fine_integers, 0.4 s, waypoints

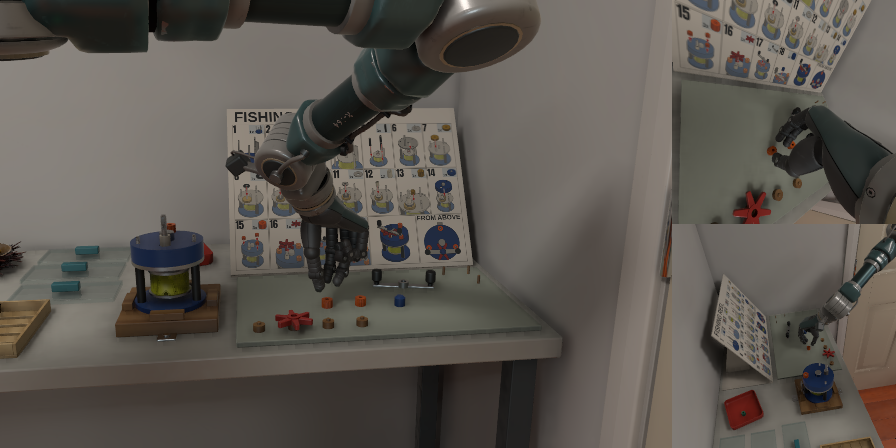R 487 -431 52, 0 0 -100, 76 -64 0, 16, tips 16 31 125, 23 62 125, 6 62 125, -10 40 66, -21 40 59. Base. Camera -369 -321 361, 96 -14 -26, -14 -99 1
48723,-43134,5223,-28446,-13218,-22,1642,1564,3081,12464,2347,6226,12535,604,6219,12536,-982,4021,6589,-2113,3961,5910,0,0,0

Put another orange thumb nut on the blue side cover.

48723,-43104,2395,-28455,-13204,-18,1640,1542,3038,12430,2346,6276,12539,592,6186,12534,-990,4019,6515,-2087,3959,5913,-6,3,3
